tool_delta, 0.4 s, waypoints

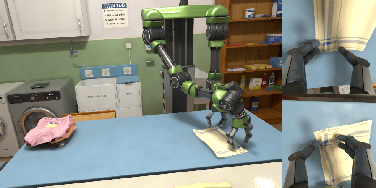R 453 573 878, -9 99 -13, -98 -11 -16, 46, tips 0 -32 145, 12 31 146, -12 31 146. L 414 573 1094, -14 99 -2, -97 -14 -18, 46, tips 0 32 145, 12 -31 147, -12 -31 146. Base. Camera 1458, -2 31 95, 100 6 0

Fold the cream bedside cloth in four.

R498502502509497500506t500497500i500503500m500503500 L501505503514501500506t500503500i500497500m500497500 B500500500
